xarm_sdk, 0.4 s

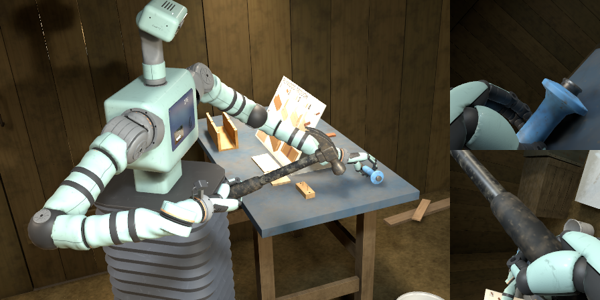R 320 -277 380, -3 95 32, 72 24 -65, 0, tips 33 56 80, 18 29 62, -2 29 60. L 599 483 24, 45 24 -86, -76 -41 -51, 21, tips 13 -24 104, 20 -58 105, 6 -57 105. Base. Camera 677 -1322 973, -30 85 -42, 95 30 -8
right.set_servo_cartesian([320.2, -277.2, 379.9, -64.0, -43.8, -16.9])
right.set_gripper_position(0)
right.move_thumb(32.8, 55.7, 79.6)
right.move_index(17.9, 29.2, 62.4)
right.move_middle(-1.8, 28.6, 59.8)
left.set_servo_cartesian([598.6, 482.5, 24.0, -149.3, 0.0, -61.7])
left.set_gripper_position(222)
left.move_thumb(13.1, -23.9, 103.8)
left.move_index(19.6, -58.0, 105.1)
left.move_middle(5.6, -57.2, 104.9)
base.move(0.0, 0.0, 0.0)

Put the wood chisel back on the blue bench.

right.set_servo_cartesian([319.7, -276.5, 381.3, -63.5, -45.8, -17.2])
right.move_thumb(29.8, 62.5, 75.2)
right.move_index(17.4, 27.5, 53.1)
right.move_middle(-2.7, 30.3, 51.2)
left.set_servo_cartesian([599.4, 483.5, 27.0, -162.3, 0.1, -61.6])
left.set_gripper_position(68)
left.move_thumb(14.1, -38.1, 99.7)
left.move_index(19.0, -50.8, 103.9)
left.move_middle(5.3, -50.7, 102.8)
base.move(0.0, 0.1, 0.0)
